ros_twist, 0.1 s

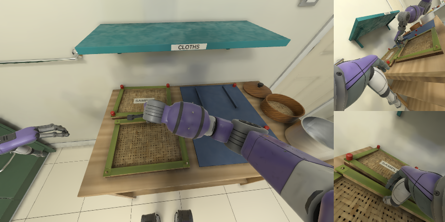R 507 63 47, 5 16 -99, 100 4 6, 21, tips 15 27 125, 24 63 125, 6 62 125, -10 43 56. L 378 429 88, 23 -26 -94, -62 71 -34, 92, tips 15 7 125, 21 -100 126, 4 -100 125, -12 -101 122. Base. Head -5 50. Camera 153 -6 515, 64 -6 -77, -9 -100 0

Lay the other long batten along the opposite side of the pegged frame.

right_twist: {linear: {x: 0.002, y: -0.009, z: -0.021}, angular: {x: 0.00, y: 0.00, z: 0.00}}
right_gripper: {position: 0.006}
right_thumb: {thumb_x: 0.000, thumb_y: 0.000, thumb_z: 0.000}
right_index: {index_x: 0.000, index_y: 0.000, index_z: 0.000}
right_middle: {middle_x: 0.000, middle_y: 0.000, middle_z: 0.000}
right_ring: {ring_x: 0.000, ring_y: 0.000, ring_z: 0.000}
left_twist: {linear: {x: 0.000, y: 0.000, z: 0.000}, angular: {x: 0.00, y: 0.00, z: 0.00}}
left_gripper: {position: 0.092}
left_thumb: {thumb_x: 0.000, thumb_y: 0.000, thumb_z: 0.000}
left_index: {index_x: 0.000, index_y: 0.000, index_z: 0.000}
left_middle: {middle_x: 0.000, middle_y: 0.000, middle_z: 0.000}
left_ring: {ring_x: 0.000, ring_y: 0.000, ring_z: 0.000}
cmd_vel: {linear: {x: 0.000, y: 0.000}, angular: {z: 0.00}}
head: {pan: 0.00, tilt: 0.00}
